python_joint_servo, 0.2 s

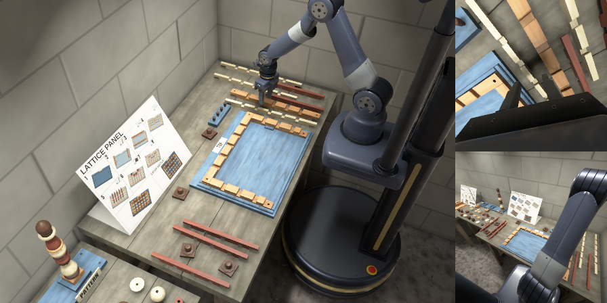R joints 10 45 94 1 41 5, 490 -73 79, 1 1 -100, -28 -96 -1, 46. Torso joints 539. Base. Camera 36 1237 1227, 30 -61 -73, -90 -43 -1
arm.servo_j([0.176, 0.789, 1.639, 0.021, 0.710, 0.087])
arm.gripper.move(0.046)
torso.move(0.539)
base.move(0.000, 0.000, 0.000)

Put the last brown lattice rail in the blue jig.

arm.servo_j([0.276, 0.842, 1.623, -0.002, 0.674, -0.230])
